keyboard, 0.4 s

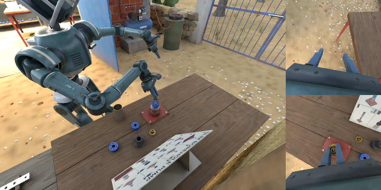R 76 550 578, 44 88 -16, -33 -1 -94, 15. L 125 529 1073, 49 86 11, 23 -1 -97, 64. Base. Camera 725, 0 69 73, 100 1 0

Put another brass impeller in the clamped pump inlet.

R> f38 x7
